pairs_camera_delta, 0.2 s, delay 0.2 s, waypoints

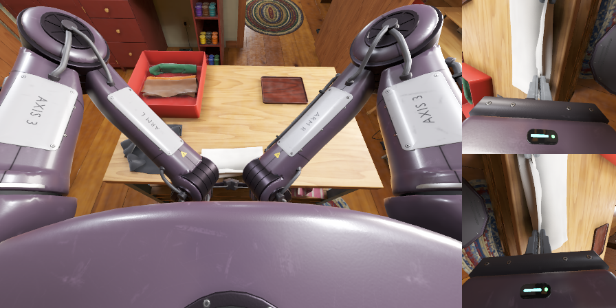R 71 69 595, -14 -13 98, 0 -99 -13, 4. L -71 68 596, 13 -13 98, 0 99 13, 3. Base. Head 0 63. Camera 602, 0 -46 -89

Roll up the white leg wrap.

R: position x=+1 y=+14 z=-11 rotation rx=-8.7 ry=-0.1 rz=+0.1 grip=-1 | L: position x=+0 y=+13 z=-9 rotation rx=-8.6 ry=+0.1 rz=-0.2 grip=+1 | base forward=+1 left=-1 turn_left=+0.0 | head pan=+0.8 tilt=-0.2
